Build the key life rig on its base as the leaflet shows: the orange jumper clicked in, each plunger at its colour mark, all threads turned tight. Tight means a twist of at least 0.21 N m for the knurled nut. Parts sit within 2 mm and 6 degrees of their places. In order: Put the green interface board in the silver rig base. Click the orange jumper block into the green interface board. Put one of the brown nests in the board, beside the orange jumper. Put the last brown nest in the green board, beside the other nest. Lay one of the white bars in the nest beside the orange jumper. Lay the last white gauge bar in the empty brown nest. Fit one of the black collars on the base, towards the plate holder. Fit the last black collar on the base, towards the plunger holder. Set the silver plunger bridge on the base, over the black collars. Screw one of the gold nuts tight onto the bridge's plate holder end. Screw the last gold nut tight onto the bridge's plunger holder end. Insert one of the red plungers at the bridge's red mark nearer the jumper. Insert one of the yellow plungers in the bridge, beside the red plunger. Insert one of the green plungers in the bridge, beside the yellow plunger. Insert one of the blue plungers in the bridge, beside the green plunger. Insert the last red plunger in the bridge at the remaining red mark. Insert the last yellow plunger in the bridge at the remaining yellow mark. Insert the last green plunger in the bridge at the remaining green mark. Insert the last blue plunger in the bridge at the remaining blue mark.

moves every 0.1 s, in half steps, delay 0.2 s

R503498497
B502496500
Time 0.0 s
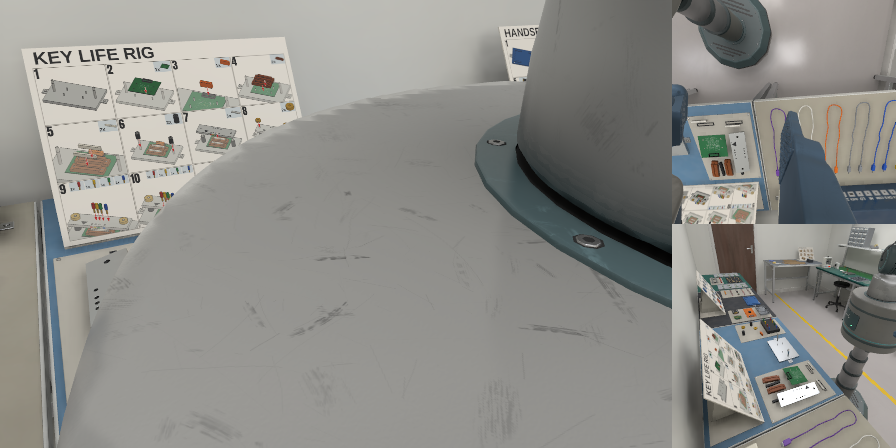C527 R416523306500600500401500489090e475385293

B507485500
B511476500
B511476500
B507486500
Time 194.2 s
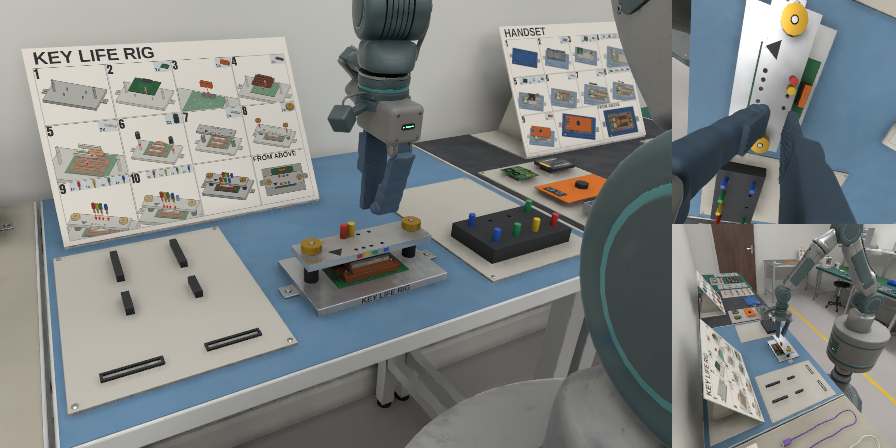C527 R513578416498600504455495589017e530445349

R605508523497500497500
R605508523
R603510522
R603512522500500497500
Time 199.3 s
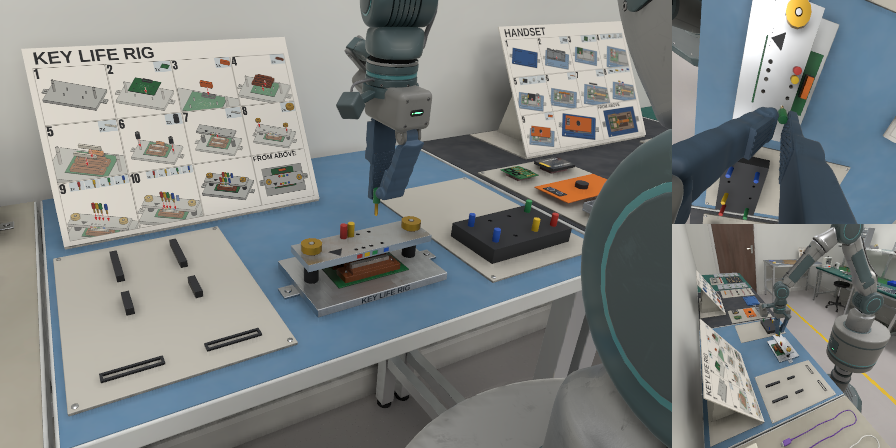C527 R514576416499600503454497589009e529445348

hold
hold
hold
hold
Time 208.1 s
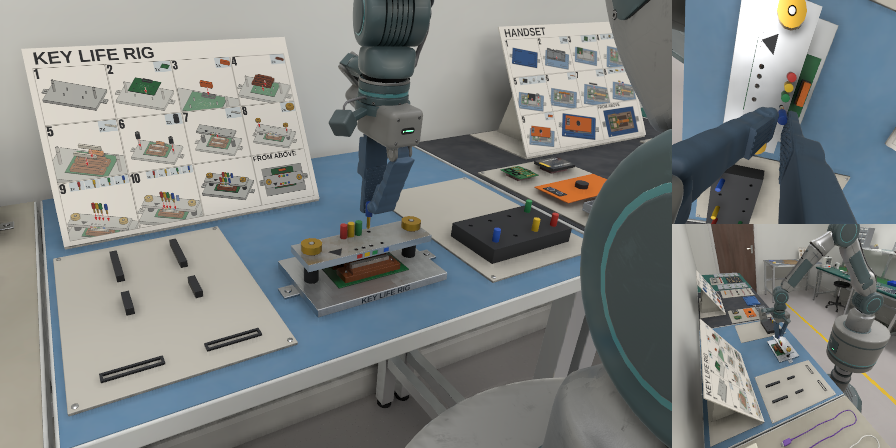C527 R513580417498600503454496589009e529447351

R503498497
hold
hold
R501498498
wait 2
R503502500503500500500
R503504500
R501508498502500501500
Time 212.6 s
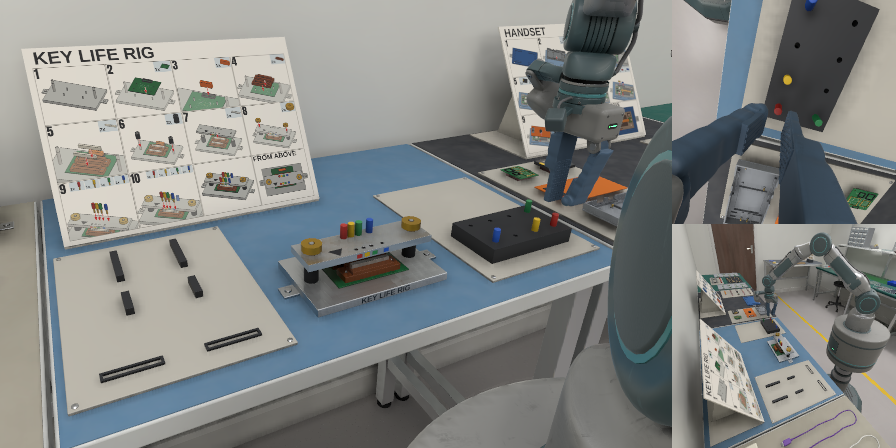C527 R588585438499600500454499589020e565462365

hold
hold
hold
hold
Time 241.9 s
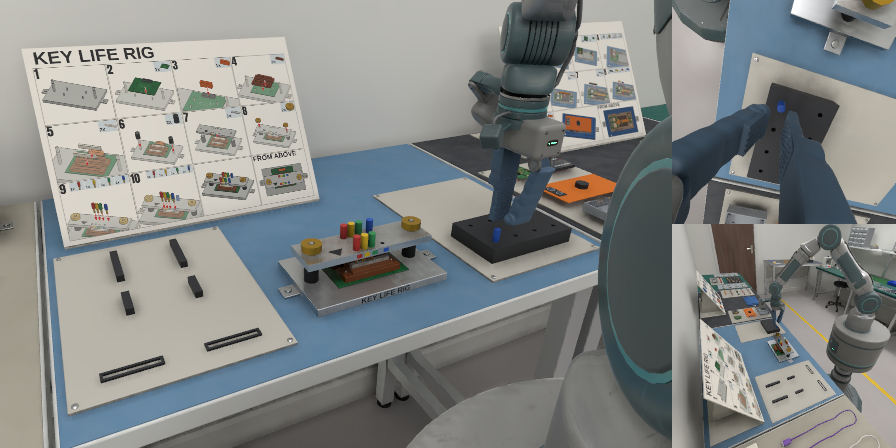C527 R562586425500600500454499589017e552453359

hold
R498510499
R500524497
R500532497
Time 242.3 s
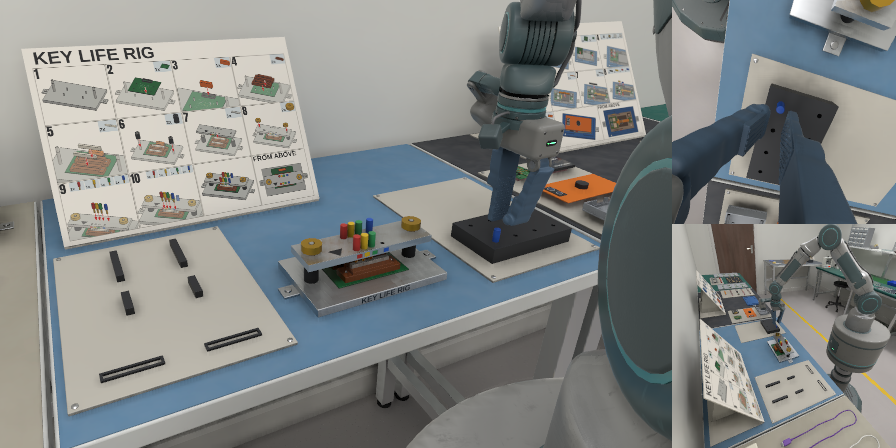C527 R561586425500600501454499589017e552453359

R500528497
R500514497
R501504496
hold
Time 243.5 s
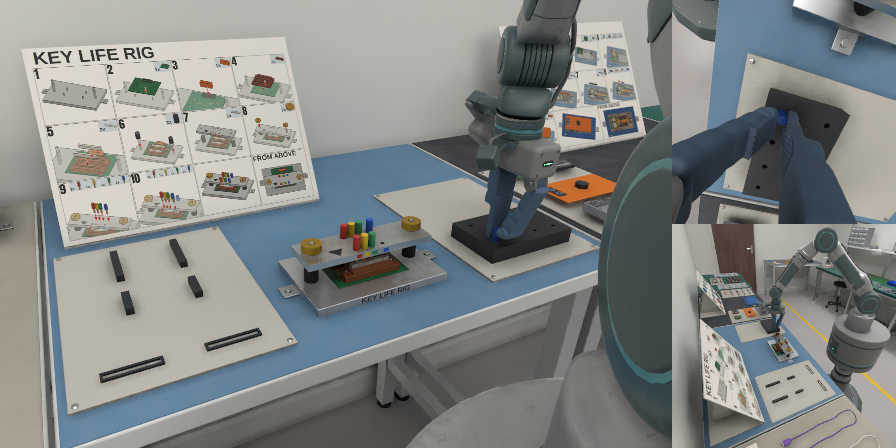C527 R562593424500600500454499589009e553456362

hold
R500480497
R500462497
R489450494
R472448490
R444452480
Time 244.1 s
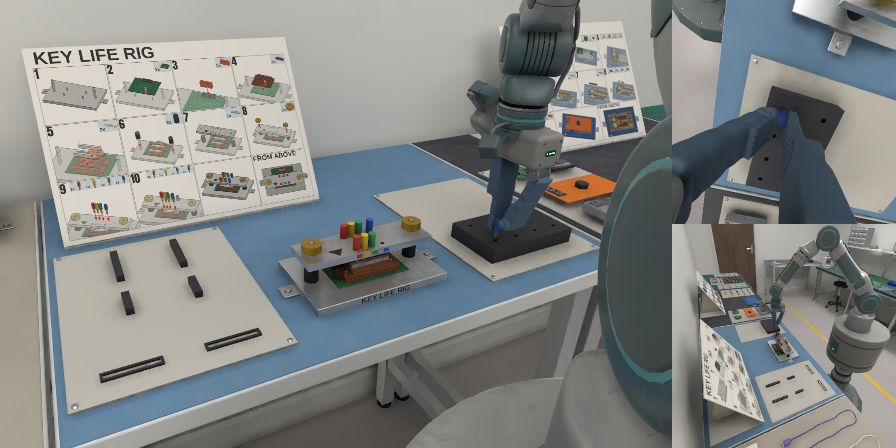C527 R561588424500600501454499589009e553454360

R420458471502500501500
R407466466
R404470466502500501500
R402476465502500501500
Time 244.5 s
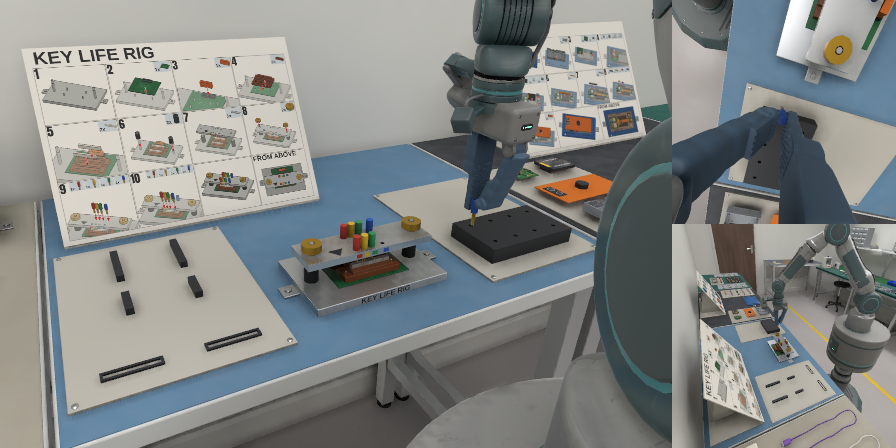C527 R548579420499600502454498589009e547447353

R402484465
R407496466500500503500
R416508471502500504500
R445522479
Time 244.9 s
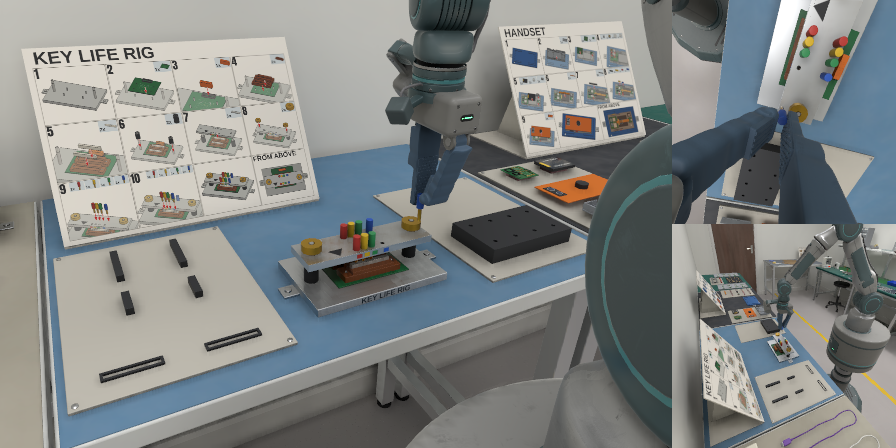C527 R527575412500600503454497589009e537442346

R476530488
R494522498
R500506500
hold
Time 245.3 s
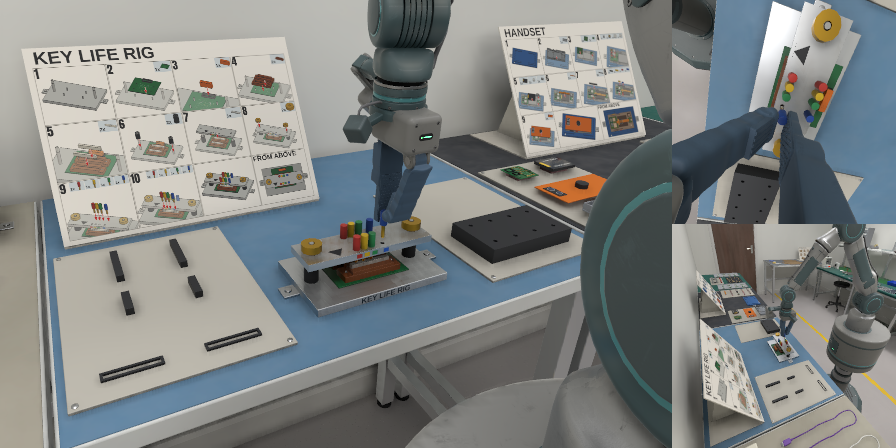C527 R517580409498600503454496589009e531443346

hold
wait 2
R501498498
R504498498
hold
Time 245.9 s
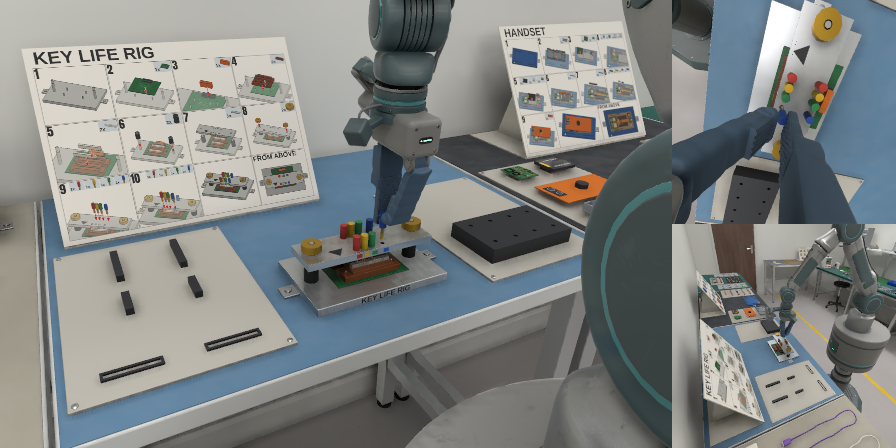C527 R517581409498600503454496589009e531443347

R501498498
hold
hold
R500500500
R500504500
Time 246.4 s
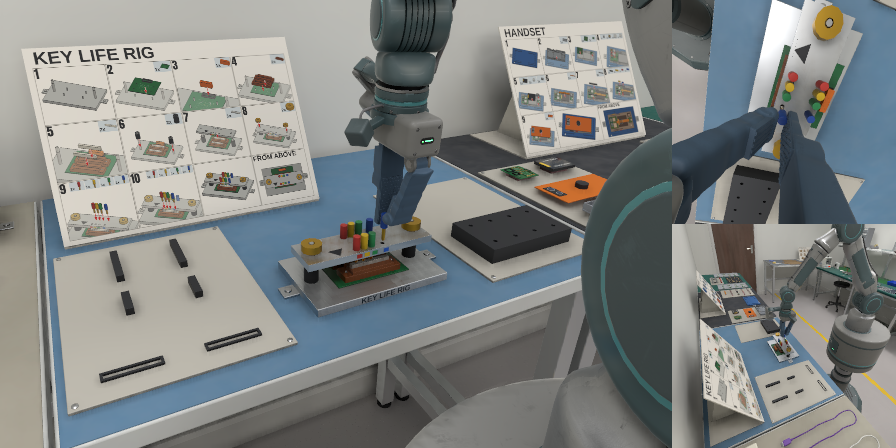C527 R518581409498600503454496589009e531443347

R501508498502500501500
R500508497
R500504497
hold
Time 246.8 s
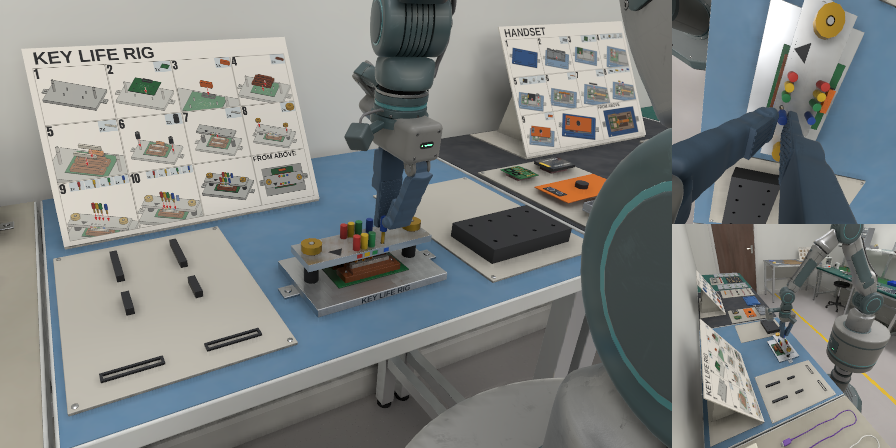C527 R518582409497600504454495589009e531444348

hold
R501504498
R501512498
R501516498
R501514498
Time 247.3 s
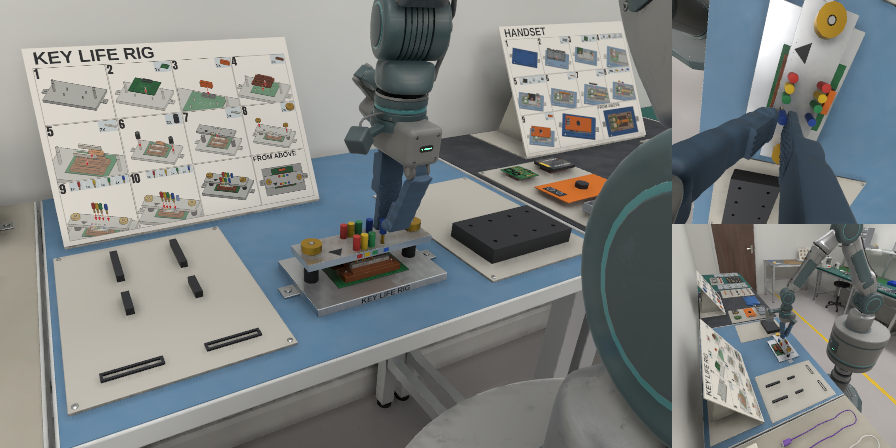C527 R518583409497600504454495589009e531445349

R500508497
R500502497501500498508
hold
R501496498500500500500
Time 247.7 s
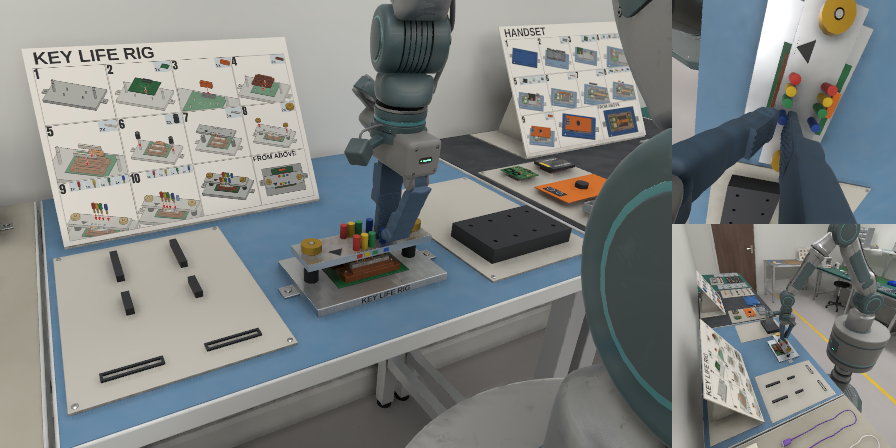C527 R518587409497600504454495589009e530446351

hold
hold
hold
R498482499
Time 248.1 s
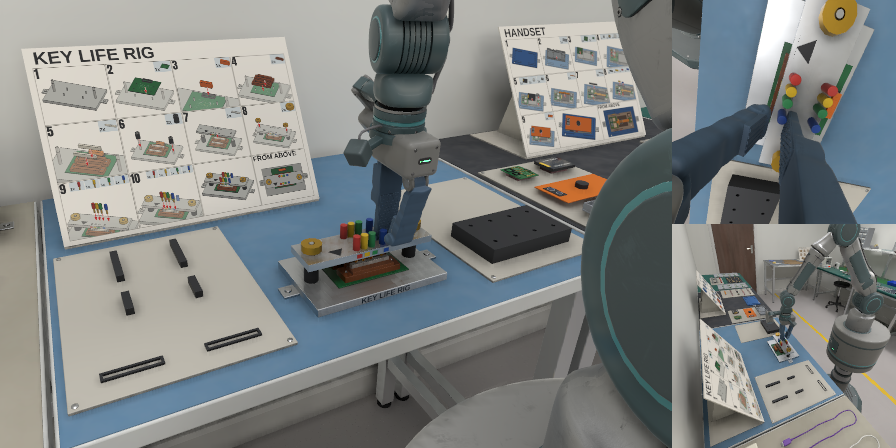C527 R518587409498600504454495589017e530446351

R500462500
R500444497
R501436493500500500540
R503422484500500500540
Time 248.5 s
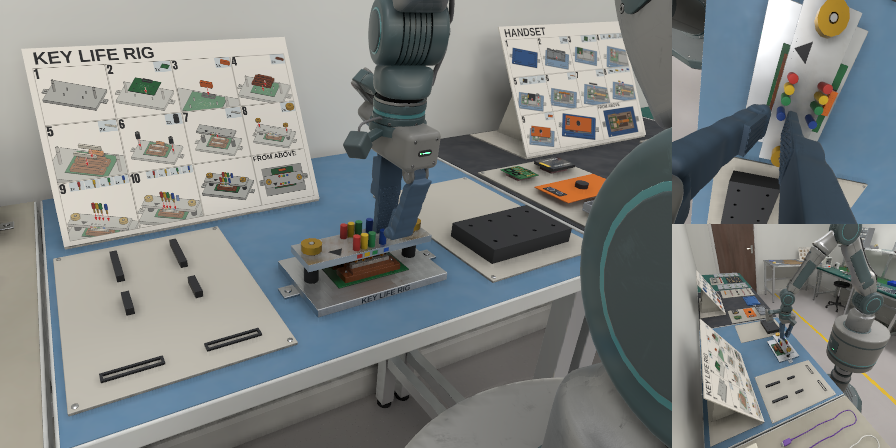C527 R518584410498600504454495589017e531444348

R503410474500500500540
R505406465500500500534
R505416463
R505444468
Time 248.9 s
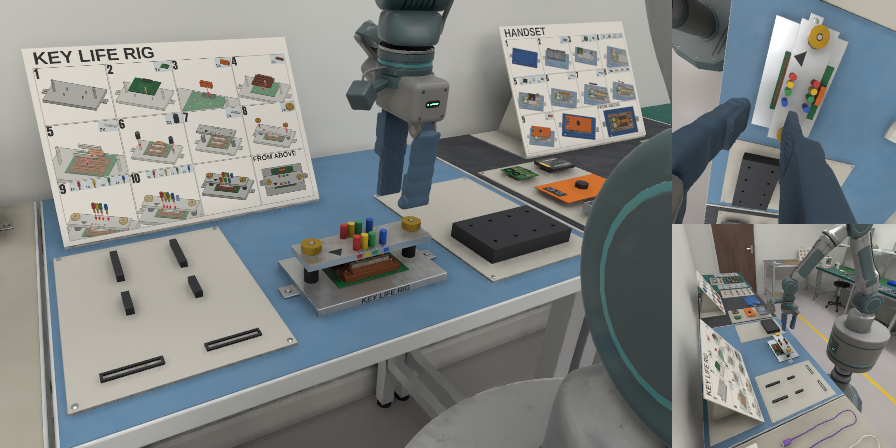C527 R518567407498600504454495589051e533437336

R505472475
R503490487
R501496493
hold
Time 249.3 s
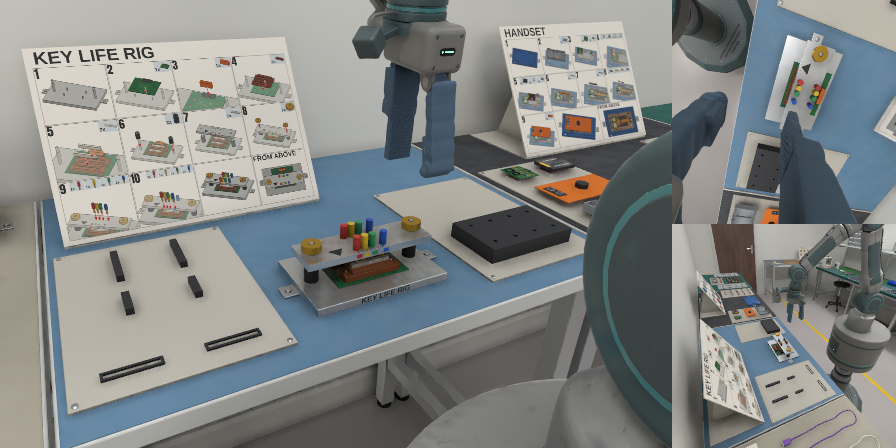C527 R519554400498600505454495589060e535431324

hold
hold
hold
hold
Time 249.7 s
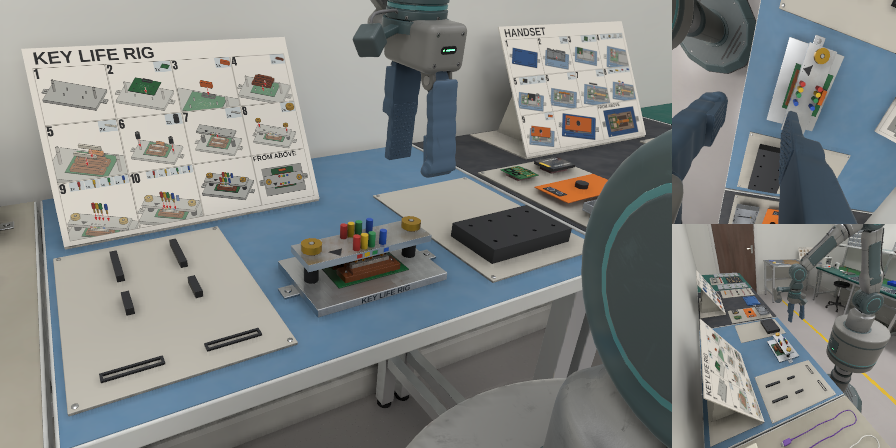C527 R519554399498600504454495589060e535431323

hold
hold
hold
hold
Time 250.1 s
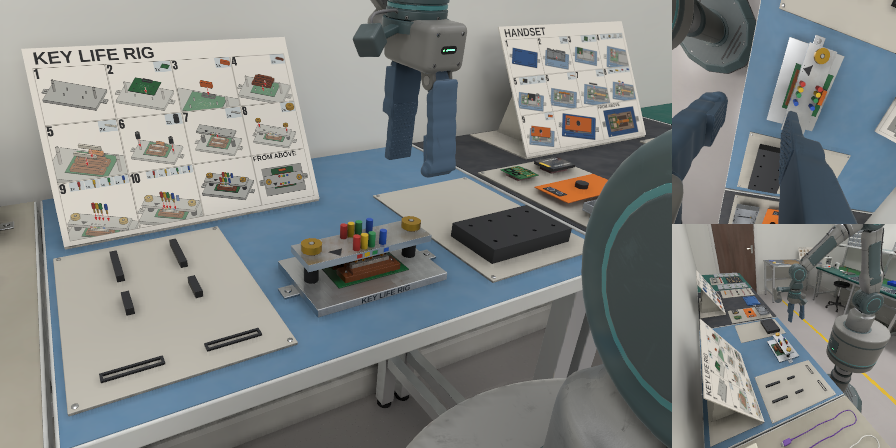C527 R519554399498600504454495589060e535431324

done
